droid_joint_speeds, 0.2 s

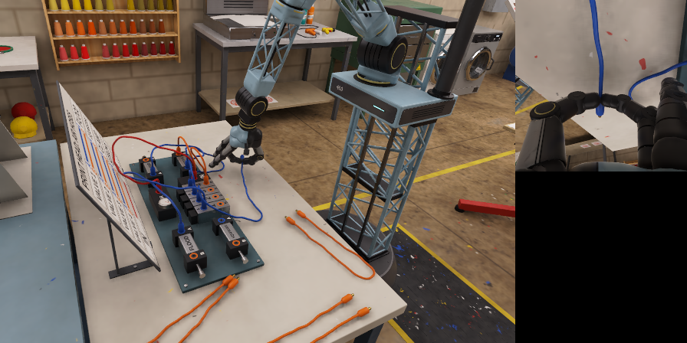R joints -13 48 -17 122 -3 15 34, 584 -76 40, -5 -23 -97, 87 -48 6, 0, tips 0 -13 158, 30 108 171, 0 9 160, -30 99 175. Torso joints 639. Base. Camera 1156 931 746, -46 -71 -54, -87 49 8

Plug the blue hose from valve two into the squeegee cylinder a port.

[-0.05, -0.26, -0.06, 0.08, -0.02, 0.17, -0.02, 1.00, 0.000, 0.000, 0.000, 0.000, 0.000, 0.000, 0.000, 0.000, 0.000, 0.000, -0.006, 0.003, 0.000, 0.000, 0.000, 0.00]
